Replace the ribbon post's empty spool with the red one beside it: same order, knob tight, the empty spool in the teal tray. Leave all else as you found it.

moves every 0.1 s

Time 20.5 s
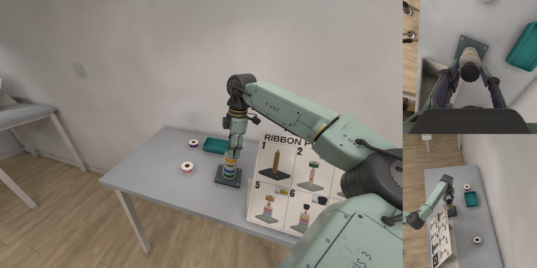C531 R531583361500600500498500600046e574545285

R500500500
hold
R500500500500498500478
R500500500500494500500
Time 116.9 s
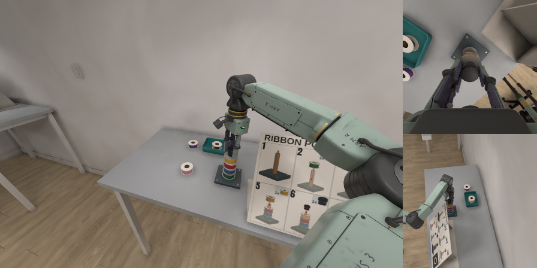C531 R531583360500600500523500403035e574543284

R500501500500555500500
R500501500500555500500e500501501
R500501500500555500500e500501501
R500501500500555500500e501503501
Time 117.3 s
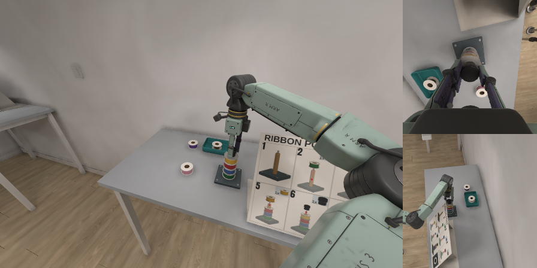C531 R531584360500600500443500418035e574543284

R500501500500555500500e499498499
R500501500500555500500e500501501
R500501500500555500500e501502501
R500501500500555500500e501503502
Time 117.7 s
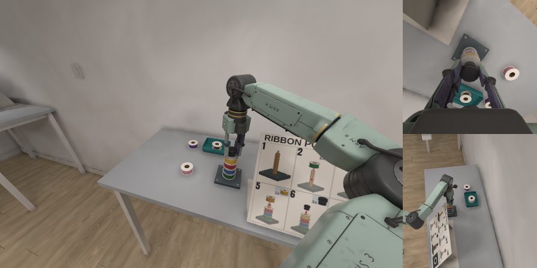C531 R531584360500600500401500485035e574544284

R500501500500554500500e500499500
R500501500500556500500e500501501
R500501500500556500500e499499500
R500501500500553500500e500502501
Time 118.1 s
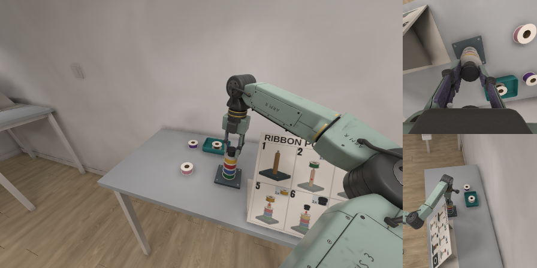C531 R531583360500600500420500560036e574544284

R499501500500535500500
hold
hold
hold
R500499500500503500540
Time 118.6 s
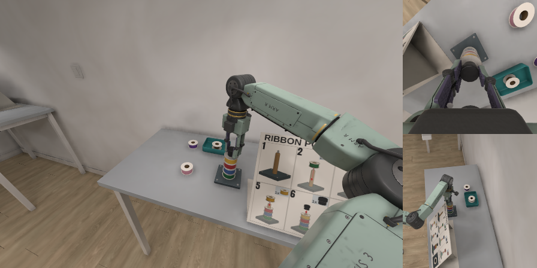C531 R531583360500600500434500575034e574544284

R500498500500503500540
R500493500500502500540
R500488500500501500540
R499481499501501500540
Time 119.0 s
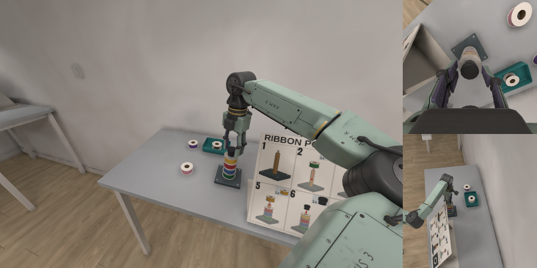C531 R531581360500600500435500576056e573542284

R497474498502500500534
R491470495507500499500e499493494
R483469492513500498500e504499492
R476471488516500498500e505497487
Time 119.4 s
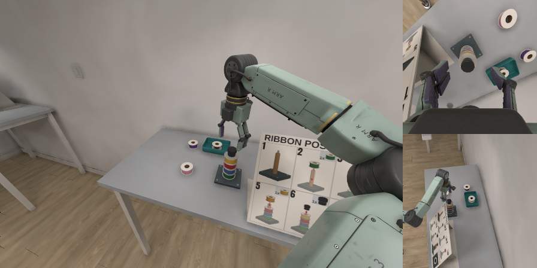C531 R527568358502599511435493576090e573540282

R473475486516500498500e503492484
R474484486513500498500e503498492
R480494489508500499500e504508502
R489500495504500500500e503508504
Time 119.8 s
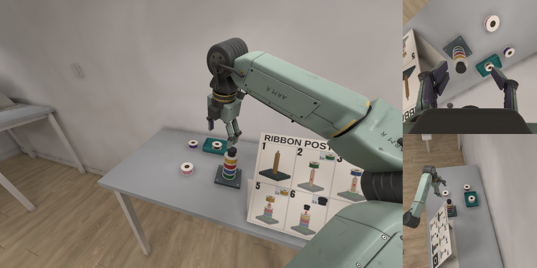C531 R517561353505595530435480574090e575539278

R496500499
hold
hold
hold
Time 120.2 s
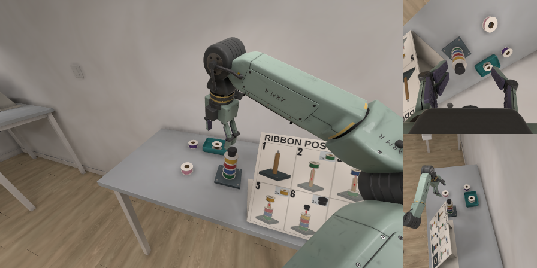C531 R516561352504595531435479573090e575540279

hold
hold
hold
hold
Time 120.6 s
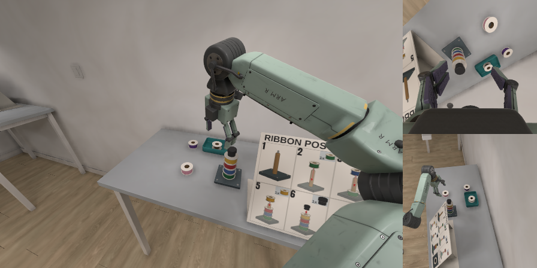C531 R516561352504595531435479573090e575540279

hold
hold
hold
hold
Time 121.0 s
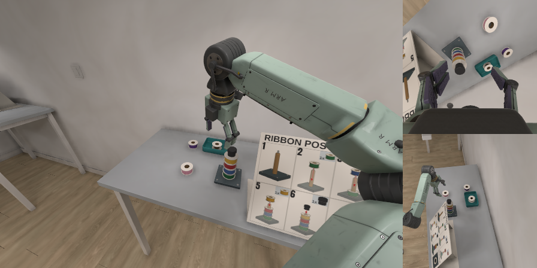C531 R516561352504595531435479573090e575540279

done
